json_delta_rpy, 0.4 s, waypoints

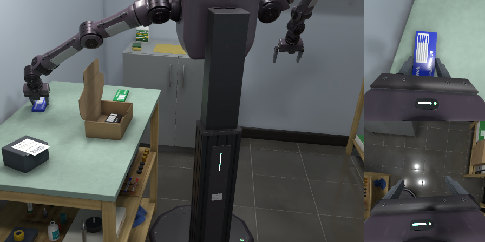R 319 -479 1048, 41 -10 -91, -16 -99 4, 110. L 401 736 838, 50 -5 -86, -10 -100 0, 56. Base. Camera -1551 508 1652, 88 -21 -43, -22 -98 4

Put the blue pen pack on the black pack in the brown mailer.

{"right": {"position": {"x": -0.1, "y": -0.1, "z": 0.0}, "rotation": {"roll": 0.1, "pitch": -0.1, "yaw": 0.0}}, "left": {"position": {"x": 4.6, "y": -9.8, "z": 42.6}, "rotation": {"roll": 0.3, "pitch": 0.3, "yaw": 0.0}, "grip": 0.42}, "base": {"forward": 0.1, "left": -0.2, "turn_left": 0.0}}
